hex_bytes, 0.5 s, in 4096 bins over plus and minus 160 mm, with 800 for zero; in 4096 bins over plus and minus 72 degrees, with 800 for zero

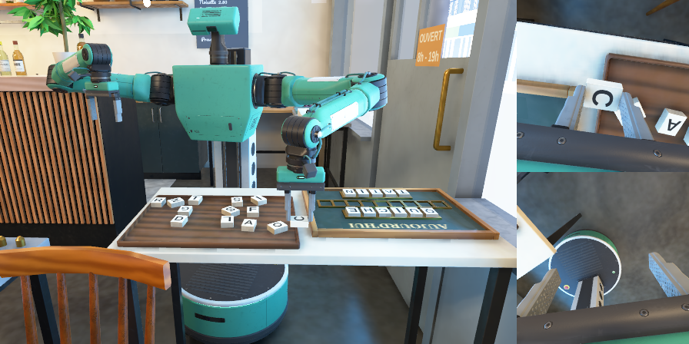R -534 175 1215, 0 100 0, -90 0 43, 110. L 99 358 786, 1 100 -1, -100 1 8, 43. Base. Camera 429, 0 30 95, 100 1 0

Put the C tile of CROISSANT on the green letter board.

7FB7FA7FC8008008000005362817D37F87F6576B0D800800800
